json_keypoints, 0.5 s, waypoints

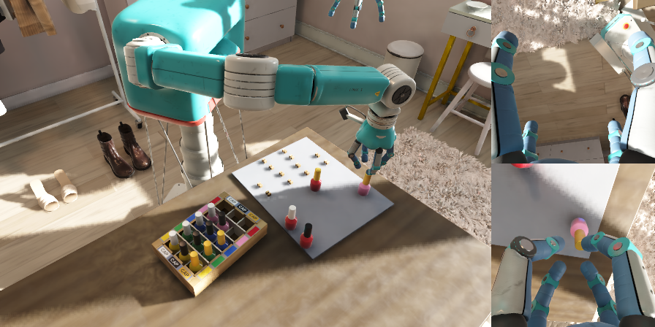R 587 -237 113, 1 0 -100, 94 33 1, 28, tips 0 -21 123, 21 0 123, 0 21 123, -20 0 123. L 476 194 301, 0 0 -100, 0 -100 0, 126, tips 0 73 123, 73 0 123, 0 -73 123, -73 0 123. Base. Camera 518 -907 692, -25 69 -68, 94 33 -1
{"right": {"points": [586.5, -237.6, 233.3, 564.5, -245.3, 113.1, 609.7, -229.4, 113.4], "thumb": [0.0, -20.7, 123.5], "index": [20.6, 0.0, 123.4], "middle": [0.0, 20.6, 123.2], "ring": [-20.4, 0.0, 123.5]}, "left": {"points": [476.7, 194.0, 421.4, 476.5, 121.0, 301.4, 476.5, 267.1, 301.4], "thumb": [0.0, 72.7, 123.1], "index": [72.8, 0.0, 123.1], "middle": [0.0, -72.8, 123.1], "ring": [-72.8, 0.0, 123.1]}, "base": [0.0, 0.0, 0.000]}

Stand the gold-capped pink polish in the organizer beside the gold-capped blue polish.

{"right": {"points": [596.6, -229.6, 219.3, 574.3, -237.6, 99.2, 619.9, -221.7, 99.4], "thumb": [0.0, -20.3, 122.6], "index": [20.7, 0.0, 123.4], "middle": [0.0, 21.3, 123.5], "ring": [-19.8, 0.0, 122.8]}, "left": {"points": [476.1, 193.3, 421.9, 475.9, 120.3, 301.8, 475.9, 266.4, 301.9]}, "base": [-0.3, -0.1, 0.001]}
